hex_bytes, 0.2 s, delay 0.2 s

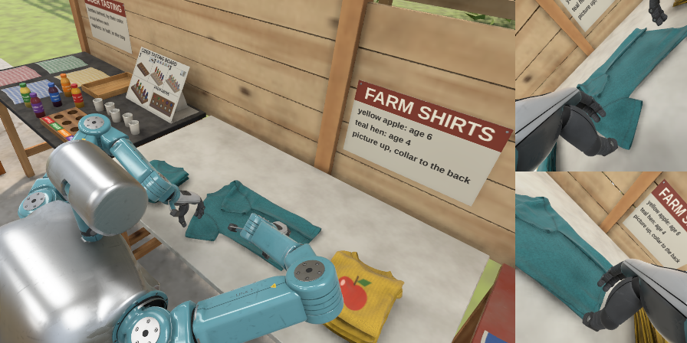R 88 842 730, 4 100 6, 61 -8 78, 55, tips 15 12 124, 21 82 125, 4 82 125. L -186 844 848, 0 100 0, -66 -1 -75, 45, tips 15 -17 124, 21 -77 125, 4 -77 125. Base. Camera 906, 3 60 80, 100 -4 0

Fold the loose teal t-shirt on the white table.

8008008008008008006C480080080080080080080080080081C7EA87E80080080087D800800800800800800800800800800800800
